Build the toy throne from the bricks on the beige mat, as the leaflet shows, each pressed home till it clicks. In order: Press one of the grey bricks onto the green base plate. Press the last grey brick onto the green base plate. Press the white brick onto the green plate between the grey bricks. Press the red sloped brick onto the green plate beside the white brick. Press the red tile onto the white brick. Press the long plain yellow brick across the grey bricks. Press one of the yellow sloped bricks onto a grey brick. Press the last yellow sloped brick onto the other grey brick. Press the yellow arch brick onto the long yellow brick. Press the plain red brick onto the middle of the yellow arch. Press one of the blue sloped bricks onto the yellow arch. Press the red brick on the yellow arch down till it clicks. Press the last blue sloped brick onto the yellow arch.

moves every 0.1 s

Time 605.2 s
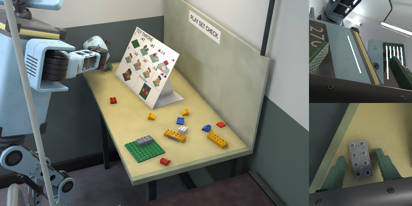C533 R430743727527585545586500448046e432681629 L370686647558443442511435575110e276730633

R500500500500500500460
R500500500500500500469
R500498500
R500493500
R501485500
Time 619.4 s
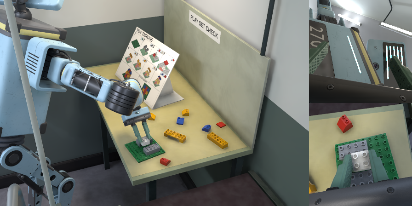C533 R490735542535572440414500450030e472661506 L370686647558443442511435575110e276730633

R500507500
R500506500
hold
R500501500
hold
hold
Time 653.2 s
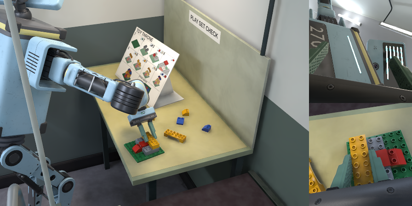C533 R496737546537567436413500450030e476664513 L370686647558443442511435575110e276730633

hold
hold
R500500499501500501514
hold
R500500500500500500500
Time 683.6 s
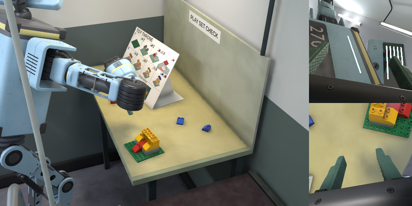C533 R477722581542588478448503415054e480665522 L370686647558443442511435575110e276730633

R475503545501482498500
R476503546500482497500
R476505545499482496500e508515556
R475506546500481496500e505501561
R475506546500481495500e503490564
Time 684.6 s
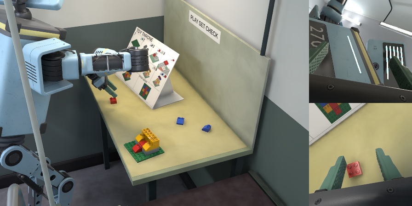C533 R452729629562578509512502401054e480664589 L370686647558443442511435575110e276730633

R490512519499493497500
R494511510500496499500
R497507504
R499503501500500500500
hold
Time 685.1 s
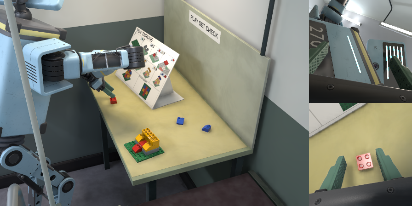C533 R448734636564575514521500402054e476666595 L370686647558443442511435575110e276730633

hold
R502508499500498500500
R503516498500496500500
R502518498
R501516500
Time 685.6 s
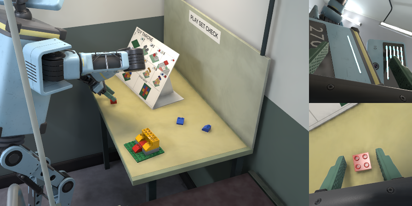C533 R449739636564575516524500403054e477668594 L370686647558443442511435575110e276730633

R500513500
R500508500
R500504500
hold
hold
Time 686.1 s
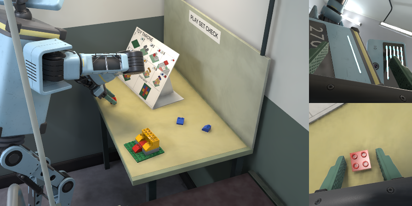C533 R449744636564575516524500403054e476671594 L370686647558443442511435575110e276730633

hold
R500500500500500500460
R500500500500500500460
R500500500500500500460
R500500500500500500460
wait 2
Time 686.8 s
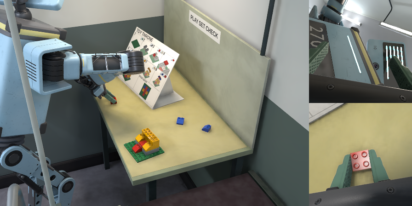C533 R449744636564575516524500403030e476671594 L370686647558443442511435575110e276730633

R500496500
R500490500
R501482499500501500500e503487499
R502474496e504482497
R507471487500505500500e508482489
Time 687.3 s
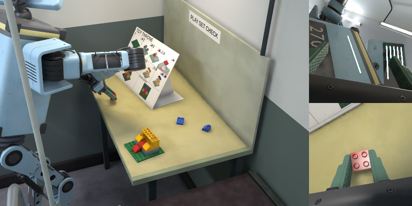C533 R449736635564575516524500403030e477666593 L370686647558443442511435575110e276730633

R516473472500512500500e513486477
R522477460500517500500e516489467
R524482455499519500500e515492462
R525486454499519499500e513494459
R526489453500520499500e511494455
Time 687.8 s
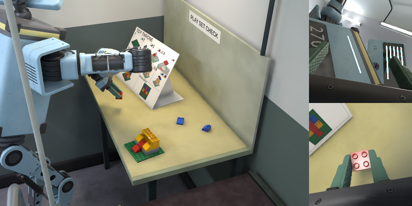C533 R459725617565576498497500400030e485660575 L370686646558443442511435575110e276730633

R525492453500520500500e509494451
R525493454499519500500e506495449
R525494453499519499500e502495448
R525495454500520499500
R524496454500520500500
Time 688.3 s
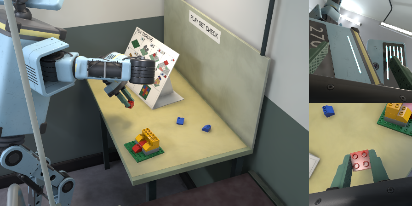C533 R473721590561575474461500408030e487657546 L370686647558443442511435575110e276730633

R524497453499519500500
R525497454499519500500
R525498455500519500500
R524500454500519499500
R524502454500519499500
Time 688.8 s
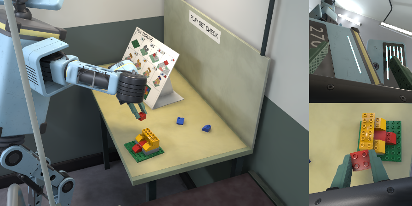C533 R488720562545575452427500432030e478657516 L370686647558443442511435575110e276730633

R521504460500517500500
R516505469500513500500
R511506479499508500500
R507506488499505500500
R503505494
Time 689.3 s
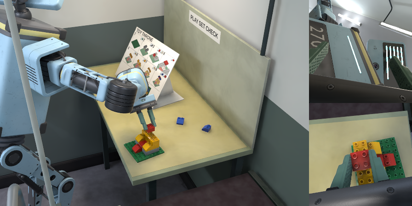C533 R496723547533575443414499449030e471657505 L370686647558443442511435575110e276730633

R501502498500501499500
hold
R500500500500500500500
R500500500
R500503500
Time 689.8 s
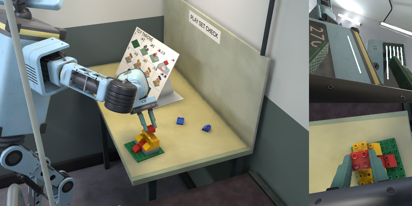C533 R496723546533575443413500450030e471657505 L370686647558443442511435575110e276730633

R500507501501500500500
R500509501
R500507501
R500505501
R500504500
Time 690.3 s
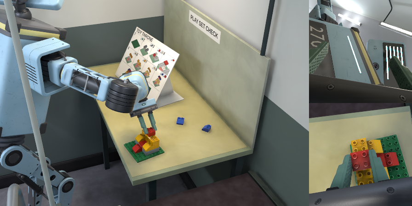C533 R496727546533576443413500450030e472658506 L370686647558443442511435575110e276730633

R500503500
hold
hold
R500501500
R500499500
hold
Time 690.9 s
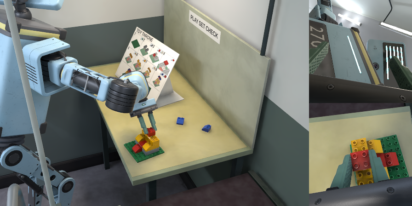C533 R496727546533575443413500450030e472658506 L370686647558443442511435575110e276730633

R500499500500499500500
R500501500
R500503500
hold
hold
R501501500
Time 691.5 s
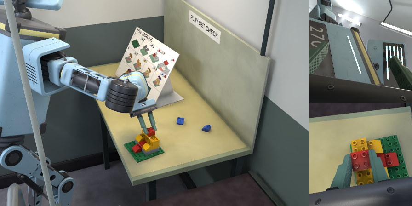C533 R496727546534575443414500449030e472658506 L370686647558443442511435575110e276730633

R501499500
hold
R500499500500501500500
R499501500
R500503500
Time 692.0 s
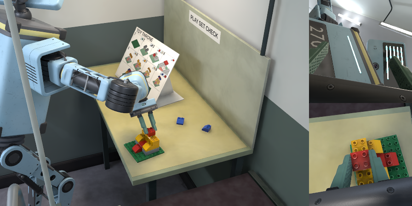C533 R496727546533575443413500450030e472658506 L370686647558443442511435575110e276730633

hold
hold
R500505500
R500509500501500501500
R500510500
R500510500
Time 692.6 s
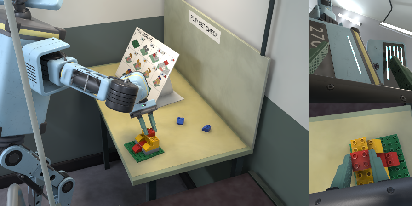C533 R496728546533575443413500450030e472658506 L370686647558443442511435575110e276730633

hold
R500511500
hold
hold
R500506500
R500502500
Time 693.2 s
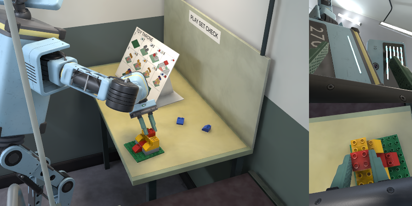C533 R496728546533575442413500450030e473658507 L370686647558443442511435575110e276730633

R500501500
hold
hold
R500501500500500500524
hold
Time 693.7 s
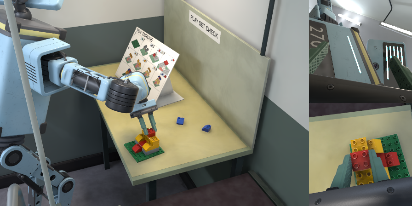C533 R496728546533575443413500450034e472658506 L370686647558443442511435575110e276730633

hold
hold
R499499500
R500493500
R501486501501500500500
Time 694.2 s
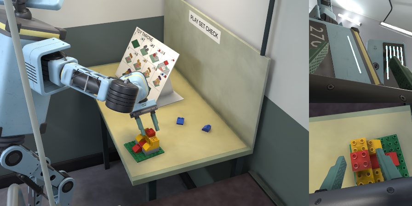C533 R496727546533576443413500450054e472658506 L370686647558443442511435575110e276730633

R504481506503502500500
R510480514507505500500
R520487527514511500500
R529497539520516500500
R532504544522518501500e515494521
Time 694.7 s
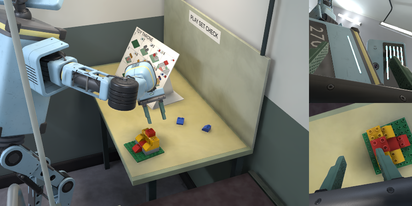C533 R505720558525586455407509466054e474656509 L370686646558443442511435575110e276730633

R532507544522519502500e514492523
R532509544521520503500e514494526
R531514544520520504500e514498528
R530519543519520505500e513500530
R528522539517519506500e511505529
